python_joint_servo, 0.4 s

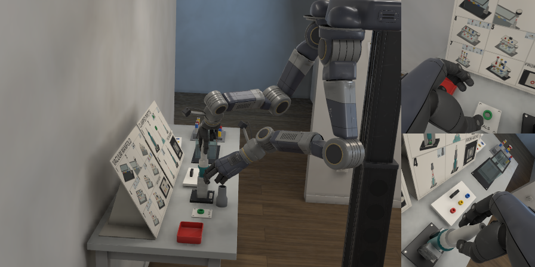R joints 8 31 -53 72 -10 -107 111, 483 -149 201, -1 0 -100, 24 -97 0, 15, tips 15 30 125, 24 61 126, 6 60 125, -10 40 61, -21 39 55. L joints -78 -13 31 90 139 52 -58, 431 43 162, 39 -46 -80, -76 -65 1, 49, tips 15 -15 124, 24 -79 125, 6 -78 125, -10 -40 66, -21 -39 60. Torso joints 806. Base. Camera 365 1765 831, 7 -96 -28, -100 -8 3
right.servo_j([0.144, 0.538, -0.925, 1.257, -0.170, -1.873, 1.943])
right.gripper.move(0.015)
right.move_thumb(0.015, 0.030, 0.125)
right.move_index(0.024, 0.061, 0.126)
right.move_middle(0.006, 0.060, 0.125)
right.move_ring(-0.010, 0.040, 0.061)
right.move_little(-0.021, 0.039, 0.055)
left.servo_j([-1.365, -0.231, 0.535, 1.574, 2.430, 0.903, -1.008])
left.gripper.move(0.049)
left.move_thumb(0.015, -0.015, 0.124)
left.move_index(0.024, -0.079, 0.125)
left.move_middle(0.006, -0.078, 0.125)
left.move_ring(-0.010, -0.040, 0.066)
left.move_little(-0.021, -0.039, 0.060)
torso.move(0.806)
base.move(0.000, 0.000, 0.000)

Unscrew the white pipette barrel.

right.servo_j([0.711, 0.327, -1.310, 1.586, -0.260, -1.385, 1.132])
right.gripper.move(0.000)
right.move_thumb(0.018, 0.053, 0.117)
right.move_index(0.021, 0.047, 0.121)
right.move_middle(0.005, 0.050, 0.120)
right.move_ring(-0.010, 0.041, 0.057)
right.move_little(-0.021, 0.039, 0.052)
left.servo_j([-1.365, -0.230, 0.536, 1.572, 2.429, 0.901, -1.008])
base.move(0.000, 0.000, 0.001)
